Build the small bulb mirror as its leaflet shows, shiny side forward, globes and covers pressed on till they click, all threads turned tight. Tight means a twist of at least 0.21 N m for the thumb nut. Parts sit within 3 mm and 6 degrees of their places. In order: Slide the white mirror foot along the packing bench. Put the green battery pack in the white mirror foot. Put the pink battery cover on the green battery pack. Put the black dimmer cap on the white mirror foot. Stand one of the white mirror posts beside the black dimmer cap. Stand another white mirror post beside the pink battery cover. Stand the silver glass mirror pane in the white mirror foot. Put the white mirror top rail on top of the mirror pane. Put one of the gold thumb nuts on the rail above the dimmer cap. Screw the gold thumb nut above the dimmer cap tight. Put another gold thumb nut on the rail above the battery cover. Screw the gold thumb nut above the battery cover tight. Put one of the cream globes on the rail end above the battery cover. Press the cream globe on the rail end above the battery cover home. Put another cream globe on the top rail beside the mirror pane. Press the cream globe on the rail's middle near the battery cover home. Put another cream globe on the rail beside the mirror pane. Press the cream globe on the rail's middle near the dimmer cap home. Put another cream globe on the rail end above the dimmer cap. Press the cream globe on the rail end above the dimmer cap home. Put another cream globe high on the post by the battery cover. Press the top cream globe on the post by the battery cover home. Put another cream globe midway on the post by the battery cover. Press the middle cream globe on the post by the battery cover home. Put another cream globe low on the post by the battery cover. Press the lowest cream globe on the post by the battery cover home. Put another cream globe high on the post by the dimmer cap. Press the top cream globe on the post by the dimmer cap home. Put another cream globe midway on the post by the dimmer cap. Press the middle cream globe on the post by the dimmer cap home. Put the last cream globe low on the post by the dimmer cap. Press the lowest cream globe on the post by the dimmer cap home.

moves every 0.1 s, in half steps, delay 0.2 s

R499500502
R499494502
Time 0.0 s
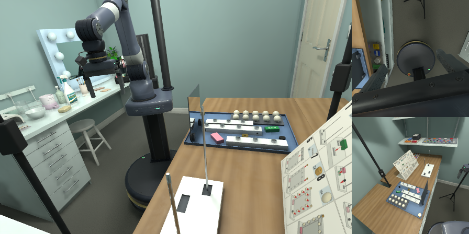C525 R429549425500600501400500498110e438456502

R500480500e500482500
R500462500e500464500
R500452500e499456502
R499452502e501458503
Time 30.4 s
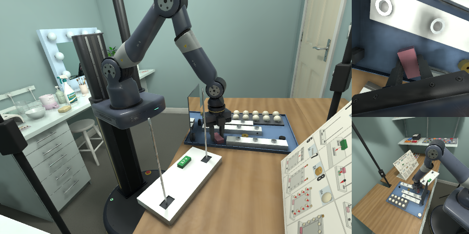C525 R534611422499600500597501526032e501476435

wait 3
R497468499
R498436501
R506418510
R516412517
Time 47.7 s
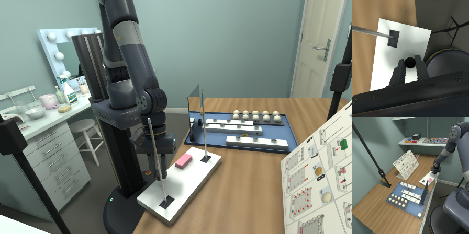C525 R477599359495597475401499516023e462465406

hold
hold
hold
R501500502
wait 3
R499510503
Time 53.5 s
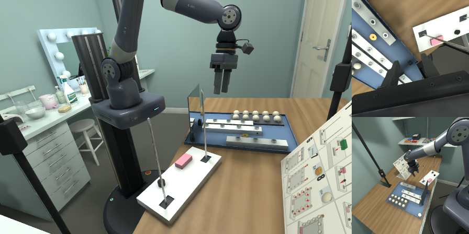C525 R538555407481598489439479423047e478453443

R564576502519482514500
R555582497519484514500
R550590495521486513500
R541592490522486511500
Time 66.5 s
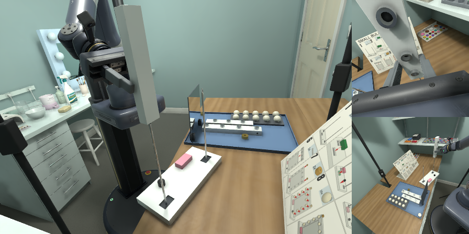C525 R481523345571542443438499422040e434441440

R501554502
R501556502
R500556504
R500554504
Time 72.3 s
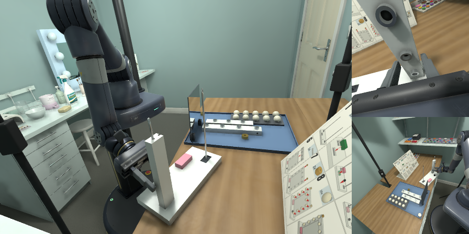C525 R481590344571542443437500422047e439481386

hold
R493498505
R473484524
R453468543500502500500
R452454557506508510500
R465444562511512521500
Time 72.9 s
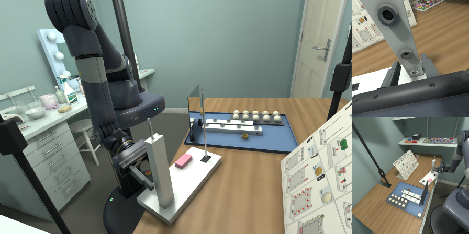C525 R479589346570542443437499422047e437479387

R491438568511508526500
R515440574509502527497
R536442578508496525500
R548448575505492524500
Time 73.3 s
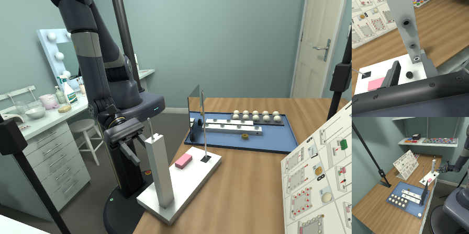C525 R471577359561554441433495426047e435461403

R556454574502488521500
R563458574501484519500
R568462571501482517500
R570468571502482516500
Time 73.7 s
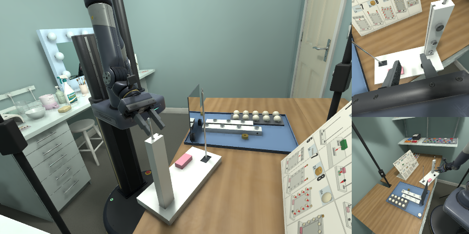C525 R481565376553566446438486422044e443445429

R575472571503482514500
R575476567505482513500
R577480568505482513500
R580486569508484514500
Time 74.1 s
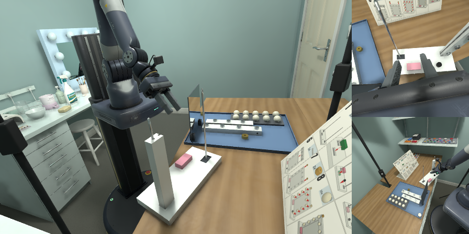C525 R496558392550573454451480415044e443439449

R581494571511484515500
R583498572511486517500
R581506571514488518500
R581512571515490520500
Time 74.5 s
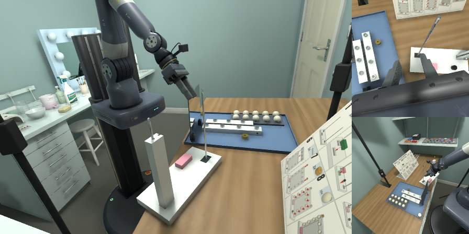C525 R513554407546581464464480409044e443439456

R578518569515492522500
R573526567516494524500
R569538567517498525500
R563546563518500529500
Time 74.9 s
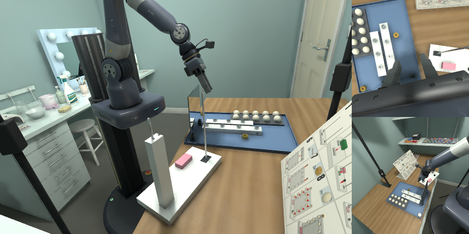C525 R530556423535590475474484405044e455441456

R554556558517502532500
R541562552517502530500
R528568547517504530500
R518568538516506533500
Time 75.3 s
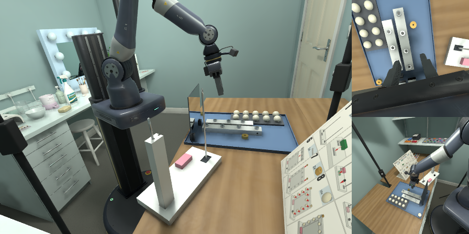C525 R544566438513598487477490403044e476449456

R508570531516508533500
R501572528515508531500
R495568524515508531500
R489566520515510531500
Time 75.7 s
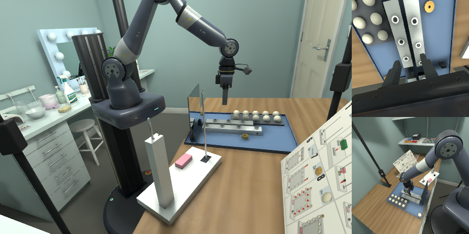C525 R549581447488599499474495404044e495463455

R486562514513510527500
R486550512512508523500
R490530506508504514500
R494510502504502505500
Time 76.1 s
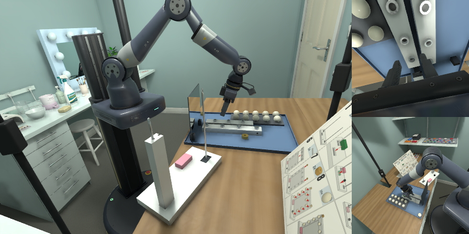C525 R547596452466593510468499405044e509480453

hold
hold
hold
hold
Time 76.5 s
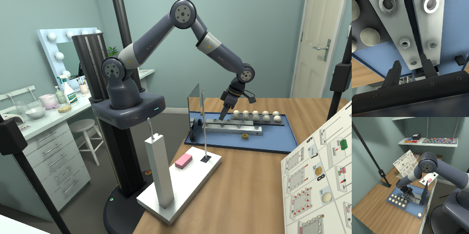C525 R546600453460590515466500406044e512486452

hold
R496498500
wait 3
R492512501
R486524503
R484528504
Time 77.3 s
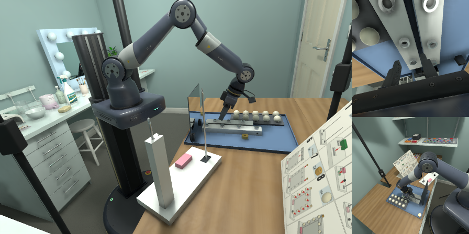C525 R546600452460590515466500406044e511485452

R486526503
R486524503
R486522503
R493514503
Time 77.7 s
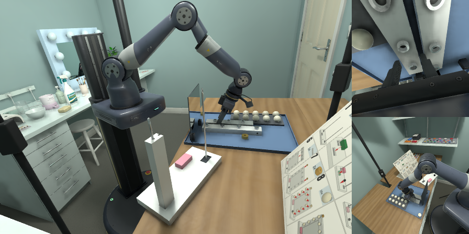C525 R543606453460590515466500406044e513488452

R496504502
hold
R497498499500500500460
R497498499500500500460
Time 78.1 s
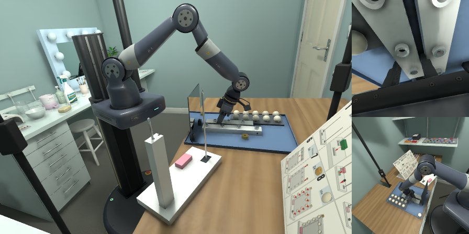C525 R541610454460590515466500406044e513489452

R497498499500500500460
hold
hold
R498498501
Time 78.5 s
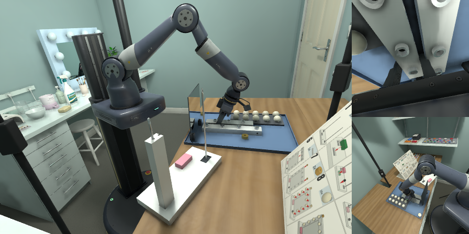C525 R541610454460590515466500406040e513489452

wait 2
R498470501
R497440499499500498500
R497426493492498490500
R494428485487496484500
R489428474482498477500
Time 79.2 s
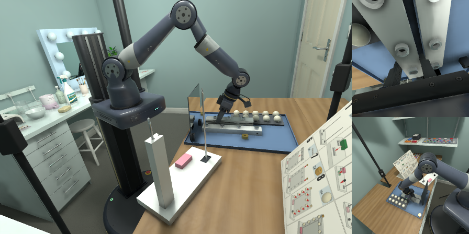C525 R542603454460591515466500406040e511484452

R485430463480500473500
R481432458480500472500
R479434455481500469500
R478434453481502469500
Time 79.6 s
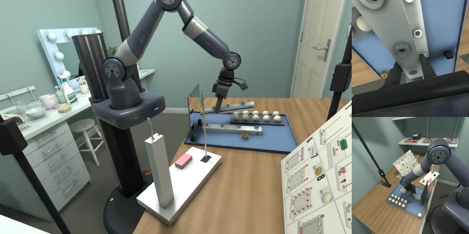C525 R540588448476597502467494406040e499467454

R478434453481502469500
R478436453483502468500
R478438453485504469500
R477438449484504467500
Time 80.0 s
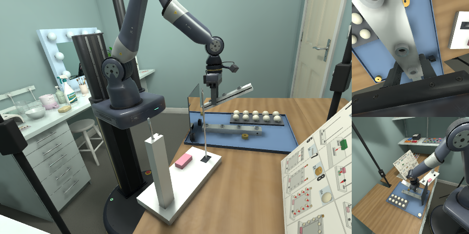C525 R536574438499599488464489408040e480452455

R477438449484504467500
R475438450486506467500
R475440450486506467500
R474438446484506467500
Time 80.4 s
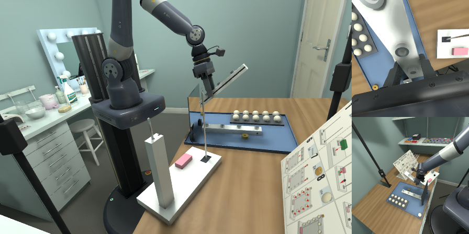C525 R531560427523595477458488410040e462443456

R474438446484506467500
R474438446485508469500
R472436442484508467500
R469438441484508467500
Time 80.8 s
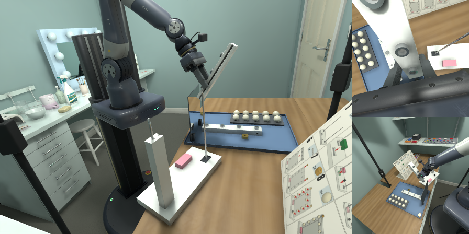C525 R526547416544583467452491413040e445439458

R466436438485508469500
R465434435485510469500
R462432429483510470500
R458436424482510473500
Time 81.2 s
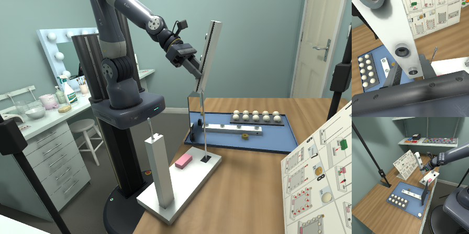C525 R520534403560566455445494417040e433438463

R457446427486508476500
R463472442493506483500
R472498458498504490500
R485506474
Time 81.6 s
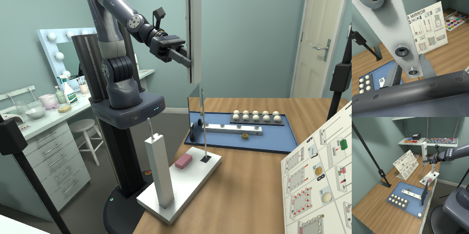C525 R512521388569546445439498421040e429438467

R493504488
R497500497500502500500
hold
hold
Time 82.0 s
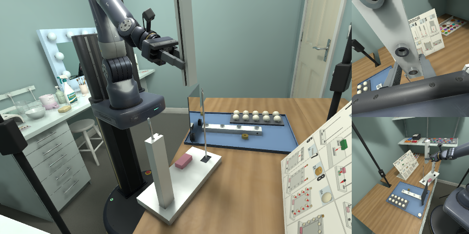C525 R508521381570543443437500422040e431438465

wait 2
R500500500
hold
R500500500
hold
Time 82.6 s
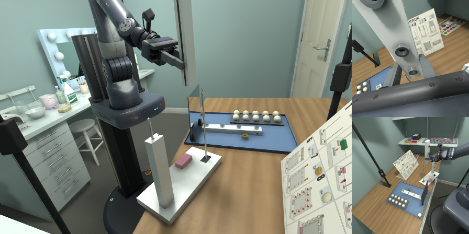C525 R508521381570543443437500423040e431438465

hold
R521504509
R541510520
R540520523499498498500
R528522516
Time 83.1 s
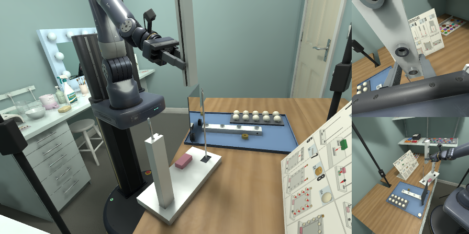C525 R510522382570543443437500423040e432438464

R516514508
R505506502
R498508501
R497514499
